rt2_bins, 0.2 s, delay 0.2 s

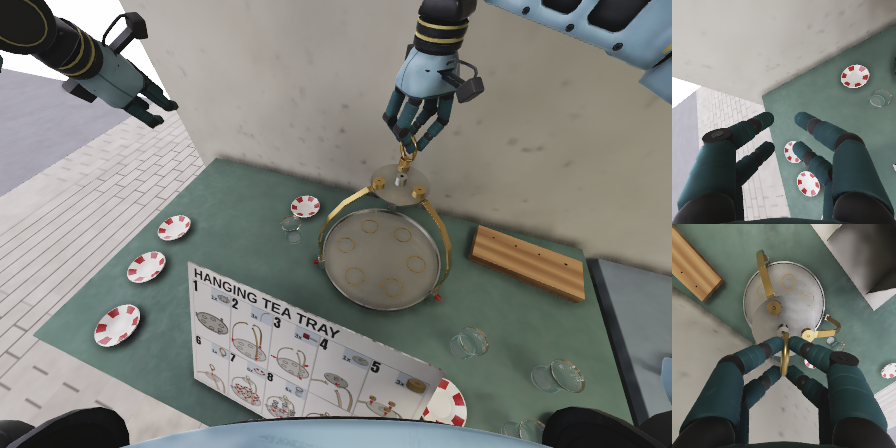R 506 -128 386, 0 0 -100, -37 93 0, 2, tips 18 -7 130, 19 11 130, -19 8 130, -19 -10 130. L 579 327 409, 64 0 -77, -54 -71 -45, 21, tips 19 18 131, 19 -18 131, -19 -18 131, -19 18 131. Base. Head 0 52. Camera 129 1 634, 61 0 -79, 0 -100 0

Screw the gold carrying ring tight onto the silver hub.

0 128 127 124 127 127 128 255 128 128 128 128 128 128 128 128 128 128 128 128 128 128 128 128 128 128 208 128 128 128 128 128 128 128 128 128 128 128 128 128 128 128 128 128
